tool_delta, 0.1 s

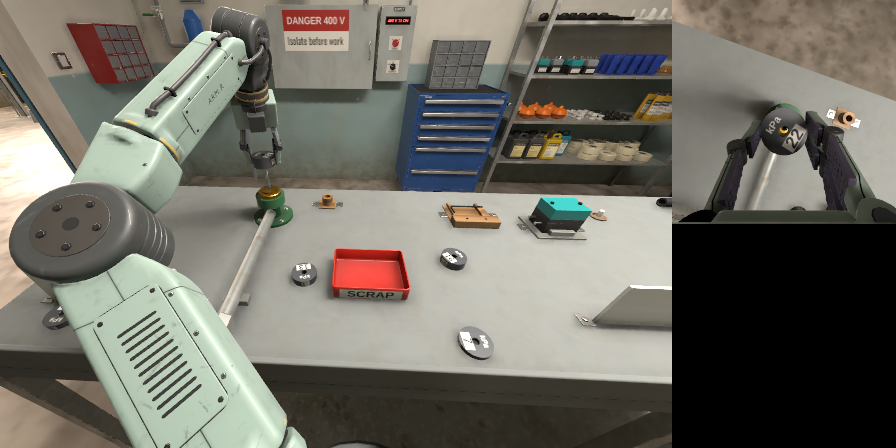R -178 232 587, -11 94 34, 95 0 30, 53. Base. Camera 417, 0 60 80, 100 0 0

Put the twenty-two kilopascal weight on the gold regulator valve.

R496500510500500500490
